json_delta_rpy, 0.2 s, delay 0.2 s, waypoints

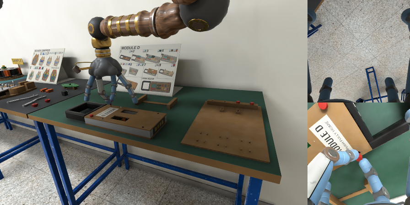R 536 18 63, -1 0 -100, 98 18 0, 8, tips 0 -13 178, 116 0 177, 0 14 178, -116 0 177. L 249 868 216, 0 0 -100, 0 -100 0, 195, tips 0 110 179, 110 0 179, 0 -110 179, -110 0 179. Base. Camera -25 -467 306, 84 41 -35, 42 -91 -6

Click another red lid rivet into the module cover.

{"right": {"position": {"x": 0.5, "y": -0.6, "z": -13.7}, "rotation": {"roll": 0.7, "pitch": 0.4, "yaw": 0.0}, "grip": 0.00, "thumb": {"thumb_x": 0.0, "thumb_y": 11.0, "thumb_z": -6.3}, "index": {"index_x": 0.4, "index_y": 0.0, "index_z": -0.4}, "middle": {"middle_x": -0.3, "middle_y": -15.4, "middle_z": -9.0}, "ring": {"ring_x": -0.2, "ring_y": 0.0, "ring_z": -0.3}}, "left": {"position": {"x": -0.1, "y": -0.8, "z": 0.6}}}
